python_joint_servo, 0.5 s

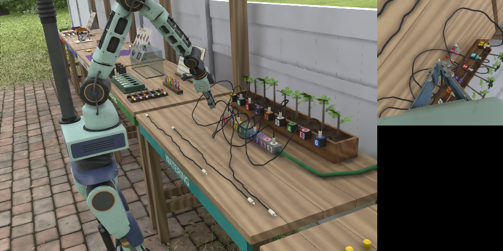R joints 17 24 20 122 42 16 -7, 543 86 1030, 39 31 -86, 44 76 48, 10. Torso joints 440. Base. Camera -160 -1485 1595, 32 87 -36, 92 -38 -9
arm.servo_j([0.300, 0.411, 0.342, 2.121, 0.734, 0.283, -0.114])
arm.gripper.move(0.010)
torso.move(0.440)
base.move(0.000, 0.000, 0.000)

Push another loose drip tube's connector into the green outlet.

arm.servo_j([0.207, 0.459, 0.303, 2.114, 0.595, 0.009, -0.243])
arm.gripper.move(0.000)
